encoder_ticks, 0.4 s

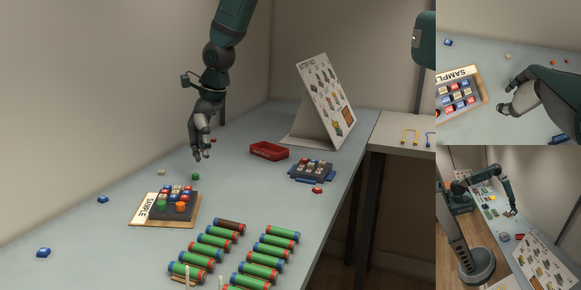R joints 4 65 93 11 38, 578 -6 92, -29 39 -87, 69 -55 -47, 19, tips 15 23 124, 16 70 125, 6 43 75. Torso joints 848. Base. Camera 163 833 426, 39 -87 -31, -91 -41 1
2097,2787,3108,2175,2481,19,15,23,124,16,70,125,6,43,75,848,0,0,2048

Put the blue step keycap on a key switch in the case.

2040,2802,3085,2054,2205,19,15,23,124,15,70,125,6,43,75,848,0,0,2048
